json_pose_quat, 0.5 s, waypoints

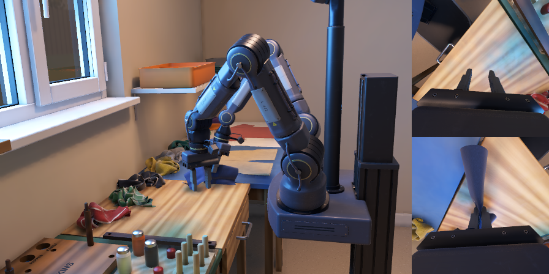R 428 -212 836, 24 20 -95, -62 79 1, 5. L 387 134 891, 0 0 -100, 77 64 0, 39. Base. Camera 44 1354 1353, 25 -94 -23, -97 -25 -4
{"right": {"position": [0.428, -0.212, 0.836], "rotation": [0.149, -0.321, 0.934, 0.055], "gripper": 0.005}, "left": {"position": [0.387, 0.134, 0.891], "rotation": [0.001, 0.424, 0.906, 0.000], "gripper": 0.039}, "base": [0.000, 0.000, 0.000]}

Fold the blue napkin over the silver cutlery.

{"right": {"position": [0.428, -0.233, 0.836], "rotation": [0.162, -0.206, 0.964, 0.039], "gripper": 0.002}}
